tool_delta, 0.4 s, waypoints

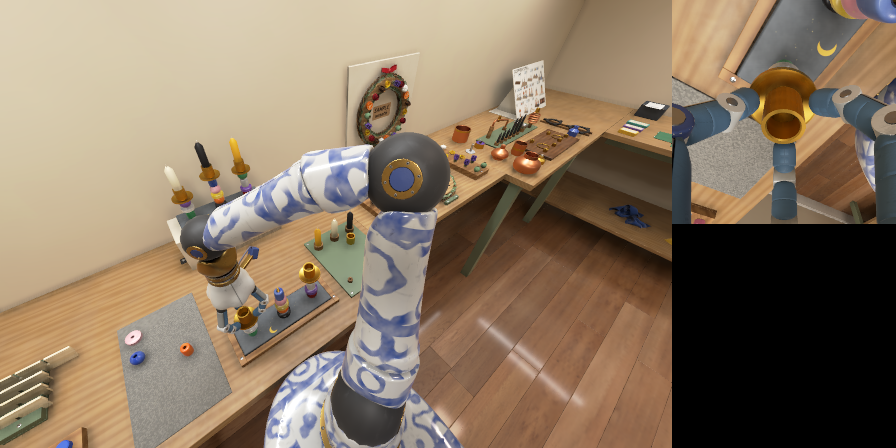R -212 560 290, 0 100 -1, 67 0 -75, 40, tips 0 -28 147, 24 14 146, -24 14 146. Base. Camera 682, 0 69 72, 100 0 0

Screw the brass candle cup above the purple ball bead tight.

R501499499500500501491t500506500i497498501m504497500 B500500500
